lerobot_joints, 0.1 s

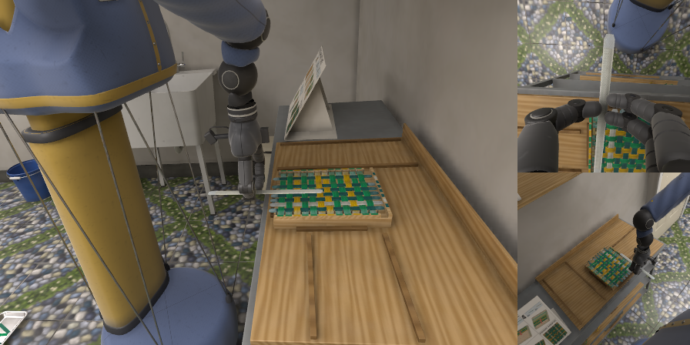R joints 93 38 -119 131 -68 -16 75, 515 -163 94, 1 0 -100, -24 97 0, 5, tips 0 -14 158, 15 13 160, -15 12 160. Torso joints 823. Base. Camera 797 -789 499, -34 82 -46, 94 34 -9
{"j1.pos": 93.4, "j2.pos": 37.9, "j3.pos": -118.7, "j4.pos": 131.1, "j5.pos": -67.6, "j6.pos": -15.8, "j7.pos": 75.5, "grip.pos": 3, "thumb_x.pos": 0.0, "thumb_y.pos": -14.3, "thumb_z.pos": 158.4, "index_x.pos": 15.2, "index_y.pos": 13.1, "index_z.pos": 159.6, "middle_x.pos": -15.2, "middle_y.pos": 12.4, "middle_z.pos": 159.7, "t1.pos": 822.8, "forward.pos": 0.0, "left.pos": 0.0, "turn_left.pos": 0.0}

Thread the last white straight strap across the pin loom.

{"j1.pos": 92.6, "j2.pos": 33.2, "j3.pos": -118.7, "j4.pos": 135.7, "j5.pos": -68.5, "j6.pos": -18.0, "j7.pos": 84.4, "grip.pos": 1, "thumb_x.pos": 0.0, "thumb_y.pos": -12.4, "thumb_z.pos": 157.5, "index_x.pos": 15.2, "index_y.pos": 11.5, "index_z.pos": 158.8, "middle_x.pos": -15.2, "middle_y.pos": 11.1, "middle_z.pos": 159.2, "t1.pos": 819.2, "forward.pos": 0.1, "left.pos": 0.0, "turn_left.pos": 0.0}
